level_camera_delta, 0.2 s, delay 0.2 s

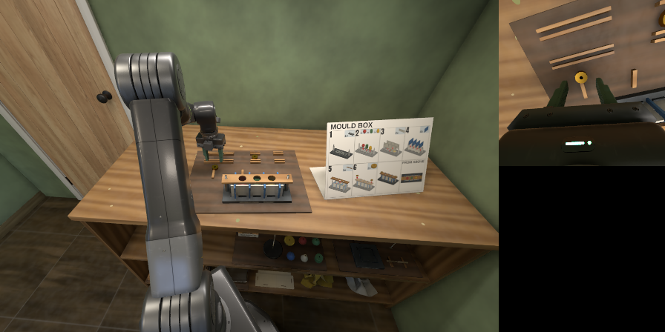R -156 568 682, 2 100 1, 99 -2 -16, 54. Base. Head -34 42. Camera 1489, 0 67 74, 100 0 0

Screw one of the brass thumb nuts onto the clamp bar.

R500517500499497502500 B500500500
